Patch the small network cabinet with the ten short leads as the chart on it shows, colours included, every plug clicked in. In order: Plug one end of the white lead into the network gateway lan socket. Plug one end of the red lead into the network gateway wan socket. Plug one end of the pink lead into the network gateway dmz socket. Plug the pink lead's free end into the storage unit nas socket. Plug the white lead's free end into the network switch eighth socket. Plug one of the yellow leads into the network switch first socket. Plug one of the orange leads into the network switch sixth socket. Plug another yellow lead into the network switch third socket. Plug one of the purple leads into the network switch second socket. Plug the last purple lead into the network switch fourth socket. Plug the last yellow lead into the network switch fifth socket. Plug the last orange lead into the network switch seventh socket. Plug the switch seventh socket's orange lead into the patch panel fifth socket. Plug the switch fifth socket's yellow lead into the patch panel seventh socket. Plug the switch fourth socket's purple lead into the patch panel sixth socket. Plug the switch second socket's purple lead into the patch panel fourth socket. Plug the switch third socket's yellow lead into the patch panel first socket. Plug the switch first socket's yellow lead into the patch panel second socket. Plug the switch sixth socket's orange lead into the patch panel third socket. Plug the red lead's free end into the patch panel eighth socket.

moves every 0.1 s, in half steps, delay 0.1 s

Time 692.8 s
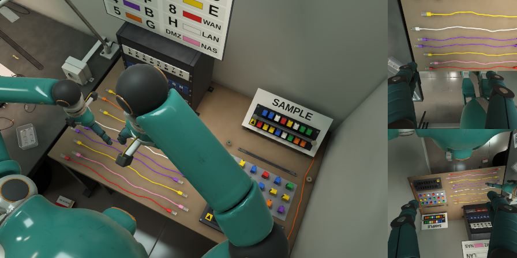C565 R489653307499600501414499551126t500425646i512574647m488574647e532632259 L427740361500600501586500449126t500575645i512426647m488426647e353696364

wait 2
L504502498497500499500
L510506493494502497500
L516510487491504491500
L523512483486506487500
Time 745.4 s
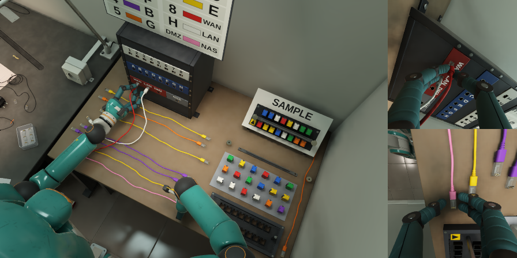C565 R506789309500600501543499590022t500480645i512519647m488519647e532687254 L456765418554498584455415527012t500506645i512488643m488467647e374767313

Rt500499501
hold
Le495500507
Le484500517
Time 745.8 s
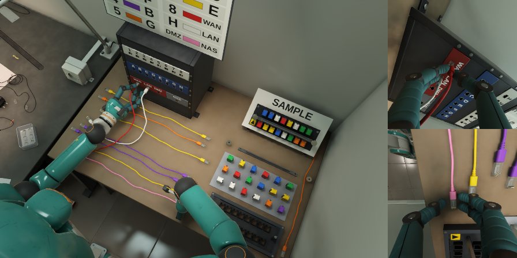C565 R506788309500600500543500590022t500480646i512519647m488519647e532687254 L456765418554499584455415527012t500506645i512488643m488467647e373767314

Rt500499500 Le475500529
L503498501e467498536
Le465496541
Rt500503500i500498501m500498501 L501498502502500499500e467492540
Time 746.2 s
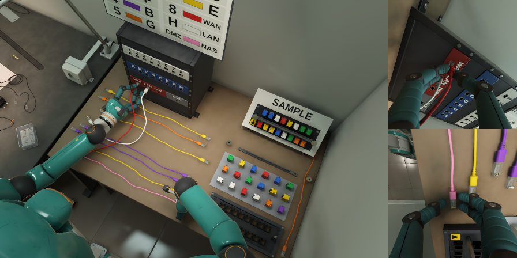C565 R506789309500600500543500590022t500480646i512519647m488519647e532687254 L456765418554498584455415527012t500506645i512488643m488467647e367767320

Rt500505500i500495500m500495500 L500502504507502496500e479492529
R500504500i500495500m500495500 L500506509515504494500e487492527
Rt500505500i500494500m500494500 L502506512515504494500e493490526
Rt500505500i500494500m500494500 L503502514e500490522
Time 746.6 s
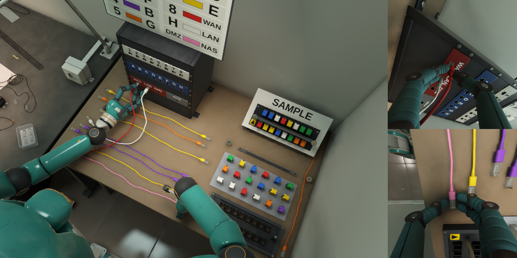C565 R506788309500600501543499590013t500484646i512515647m488514647e532687254 L456766419556490583453414521011t500506645i512488643m488467647e364765326

R501502497t500505500i500494500m500494500 L506496515
Rt500501500i500497500m500494500 L507496517
Rt500504498i500497498m500497498 L505496518
Rt500508496i500494497m500495497
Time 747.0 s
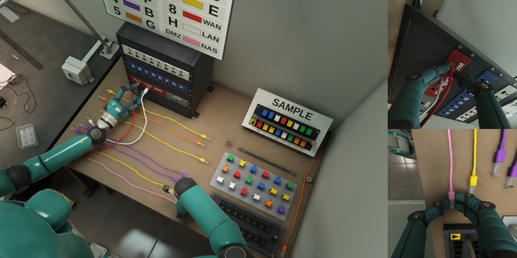C565 R506788309500600501543499590009t500486646i512512648m488511648e532687254 L456766419556490582453414521011t500506644i512488643m488467647e364765327

Rt500512494i500492496m500493496
Rt500510496
hold
L503498514
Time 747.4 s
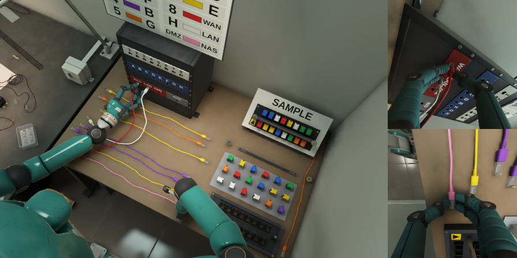C565 R506789309500600500543500590007t500487645i512512646m488511646e532687254 L456766419556490582453414521011t500506644i512488643m488467647e364764327

hold
R500504504
hold
R502504504
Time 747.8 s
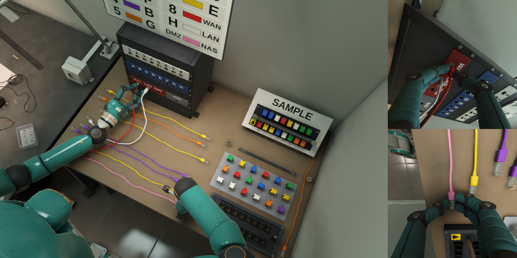C565 R506789309500600500543500590007t500487645i512511646m488511646e532687254 L456766419556490582453414521011t500506644i512488643m488467647e364764327

hold
hold
hold
hold
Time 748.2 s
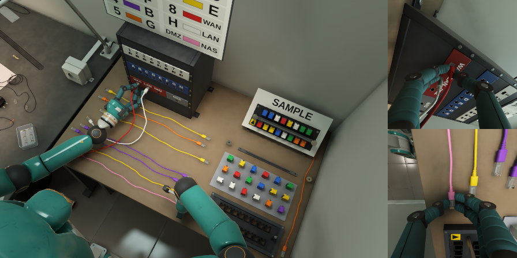C565 R506789309500600500543500590007t500487645i512511646m488511646e532687254 L456766419556490582453414521011t500506644i512488643m488467647e364764327

L502498517
L503496519
L503496523
L504500525
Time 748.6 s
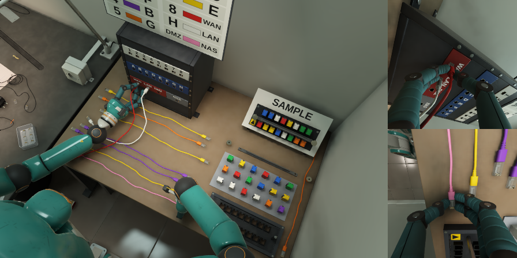C565 R506789309500600500543500590007t500487645i512511646m488511646e532687254 L456766420556490582453414521011t500506644i512488642m488467647e364764328

L507498526
L508498528
L506498529
hold
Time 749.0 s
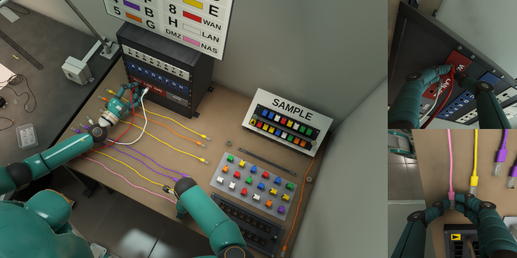C565 R506789309500600500543500590007t500487645i512512646m488511646e532687254 L457766421556490582453414521011t500506644i512489641m488467647e365763329

L505498527
L503498523
L498498510
L495500498
L494502492
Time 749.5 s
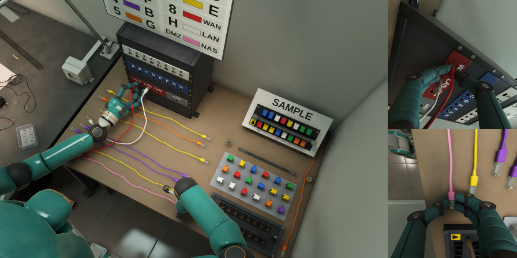C565 R506789309500600500543500590007t500487645i512511646m488511646e532687254 L457766420556490582453414521012t500507645i512489641m488467647e364764328

L493502490
L494502489
hold
hold
